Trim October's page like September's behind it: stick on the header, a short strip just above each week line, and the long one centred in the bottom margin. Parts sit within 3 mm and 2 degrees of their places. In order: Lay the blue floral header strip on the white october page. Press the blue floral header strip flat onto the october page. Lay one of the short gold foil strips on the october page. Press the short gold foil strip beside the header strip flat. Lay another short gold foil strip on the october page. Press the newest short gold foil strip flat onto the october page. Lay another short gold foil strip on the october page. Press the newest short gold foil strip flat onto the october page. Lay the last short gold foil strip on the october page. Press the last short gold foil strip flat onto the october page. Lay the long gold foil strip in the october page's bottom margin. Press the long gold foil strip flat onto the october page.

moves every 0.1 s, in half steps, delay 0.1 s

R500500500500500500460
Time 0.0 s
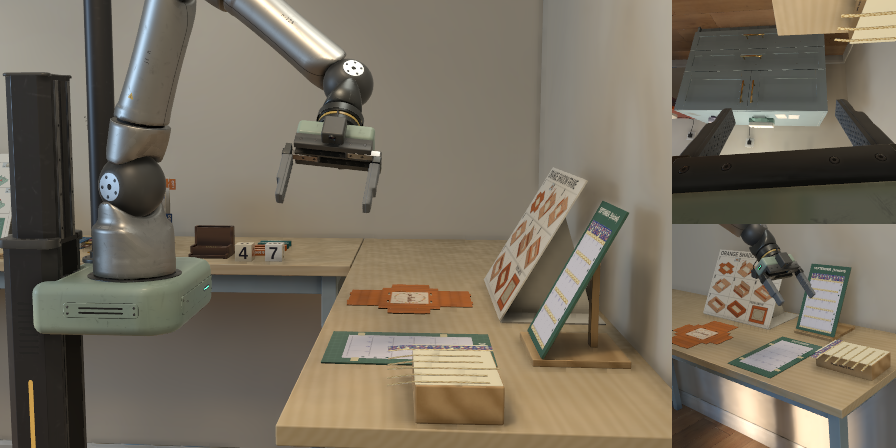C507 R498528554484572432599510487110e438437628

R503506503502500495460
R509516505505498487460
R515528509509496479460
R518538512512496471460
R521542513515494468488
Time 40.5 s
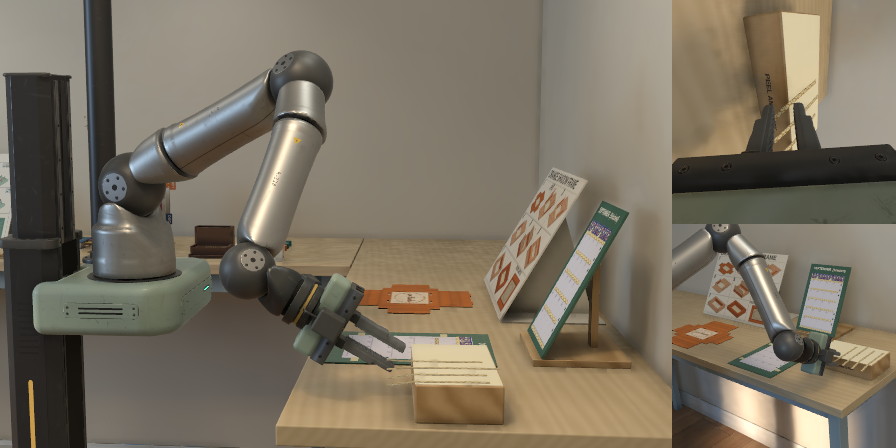C507 R523579543586550495550413497020e489484607

hold
hold
hold
R502498499
R514486498501500502500
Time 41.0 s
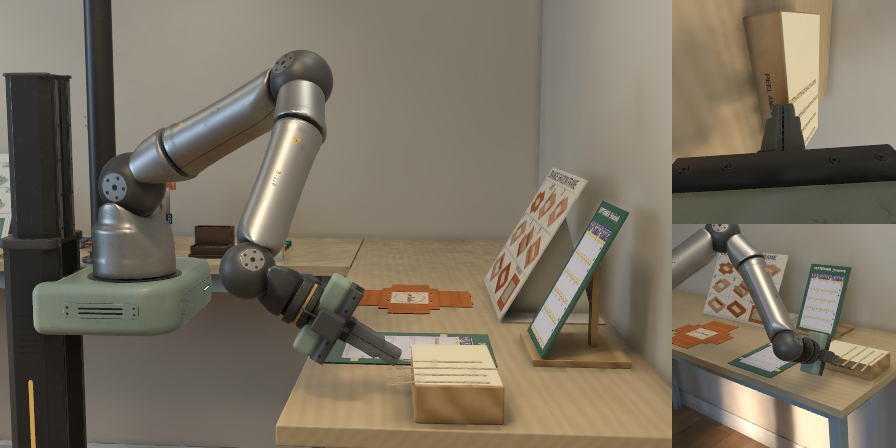C507 R523579543586550494550413497000e489484607

R530470499502500504500
R550452497500500504500
R561440496500500506500
R561426496500500506500e493462542
R563420496500500506500e493466540
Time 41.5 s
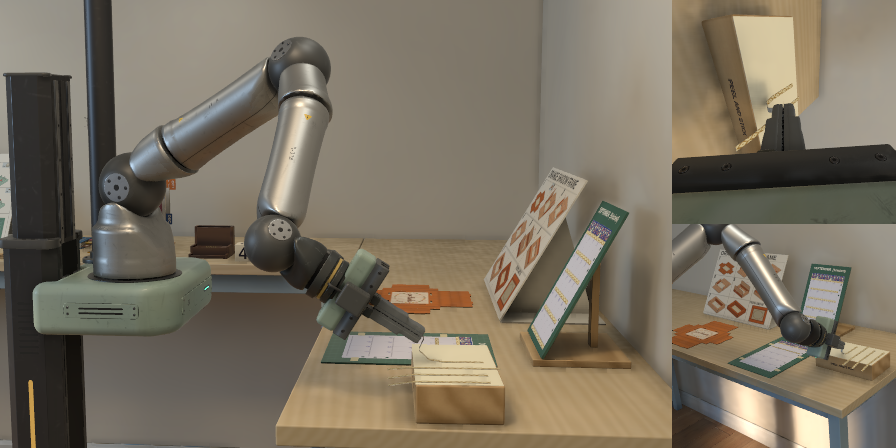C507 R532569542584553494553415496000e487478613

R563422496500500506500
R557426496499502507500
R540444507500512506500
R519464520500524504500
R500484530501532502500
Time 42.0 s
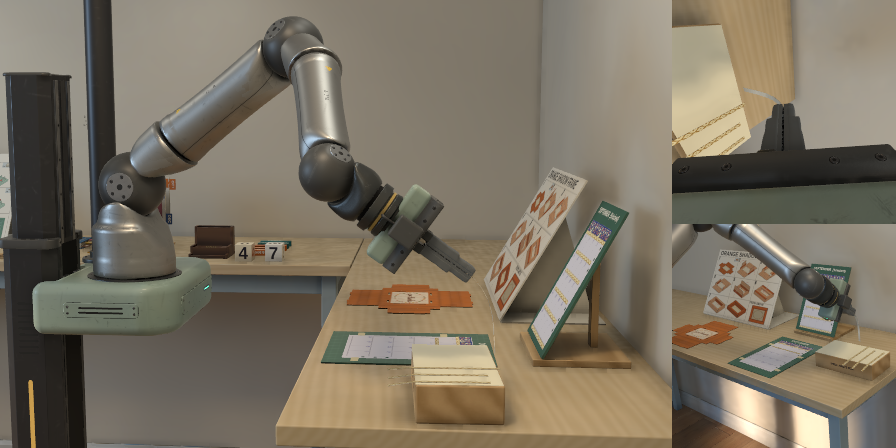C507 R548549542581559492558419494000e485469623

R488498533501536502500
R483502533501538502500e488478572
R483504533501538502500
R483504533501536502500
R482502531501536502500
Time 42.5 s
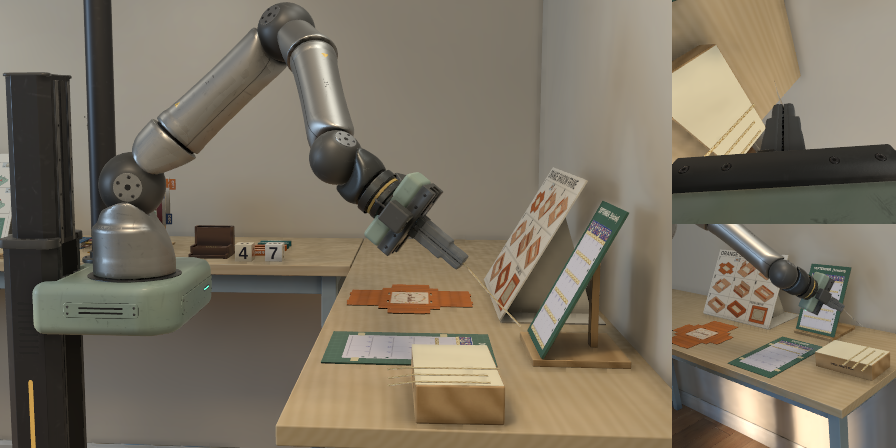C507 R545548551572560466554420474000e481461642

R485502532501538502500
R486504534501536502500
R485504532501536502500
R485504532501536502500
R485502532501536502500
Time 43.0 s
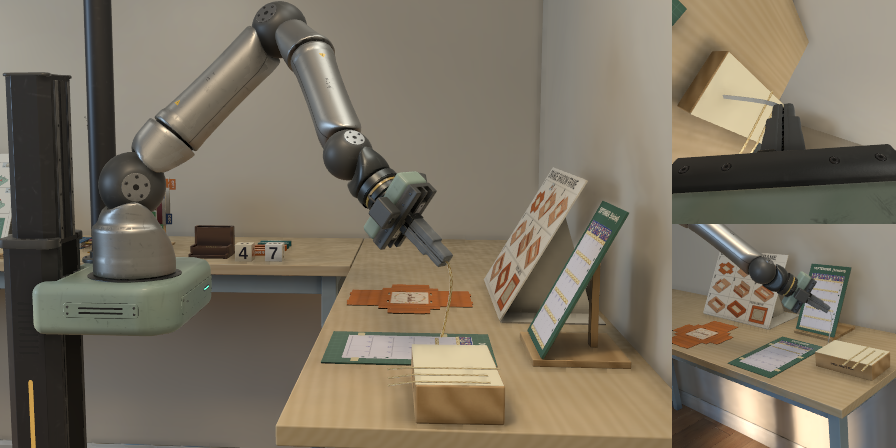C507 R540549560556562444543421456000e477459659

R483502533501538502500
R485502532501538502500
R486504534501536502500
R483504533503536501500
R483504533503536501500
